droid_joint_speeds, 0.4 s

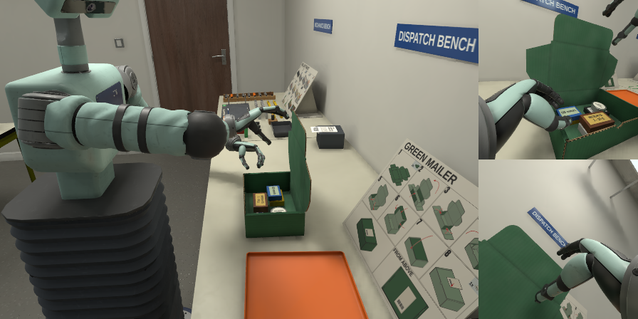R joints 86 30 -90 113 33 -128 151, 526 10 287, 84 0 -54, 54 -1 84, 76, tips 13 -5 105, 18 84 106, 4 83 105. L joints 8 37 -15 109 79 -40 35, 464 155 109, 11 -82 -56, -98 0 -19, 25, tips 13 -20 104, 17 -58 106, 3 -58 105. Torso joints 300. Base. Camera 415 -852 585, 0 91 -41, 100 -3 -5

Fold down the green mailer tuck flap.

[0.00, 0.01, -0.01, 0.00, -0.01, 0.01, 0.00, 0.05, 0.000, 0.000, 0.000, 0.000, 0.000, 0.000, 0.000, 0.000, 0.000, 0.01, -0.01, 0.00, 0.00, -0.01, 0.00, 0.01, 0.69, 0.000, 0.000, 0.000, 0.000, 0.000, 0.000, 0.000, 0.000, 0.000, 0.000, 0.000, 0.000, 0.000]
